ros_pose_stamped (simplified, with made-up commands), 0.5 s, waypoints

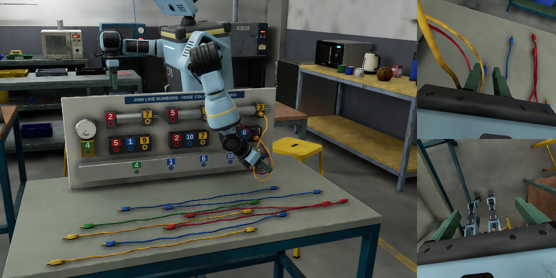R 346 -120 327, 0 0 -100, 0 -100 0, 110. L -139 544 95, -77 -1 -64, -1 100 -1, 26. Base. Camera 574 1836 671, -33 -90 -30, -94 34 1
right_pose: {position: {x: 0.3456, y: -0.1198, z: 0.3274}, orientation: {x: -1.000, y: -0.001, z: -0.001, w: 0.000}}
right_gripper: {position: 0.1100}
left_pose: {position: {x: -0.1389, y: 0.5440, z: 0.0945}, orientation: {x: 0.001, y: -0.905, z: 0.005, w: 0.426}}
left_gripper: {position: 0.0263}
base: {forward: 0.0000, left: 0.0000, turn_left: 0.000}

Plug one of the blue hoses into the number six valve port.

right_pose: {position: {x: 0.3456, y: -0.1199, z: 0.3263}, orientation: {x: -1.000, y: -0.001, z: 0.000, w: 0.000}}
left_pose: {position: {x: -0.1362, y: 0.5439, z: 0.0832}, orientation: {x: -0.020, y: -0.905, z: -0.008, w: 0.424}}
base: {forward: 0.0000, left: -0.0001, turn_left: 0.000}
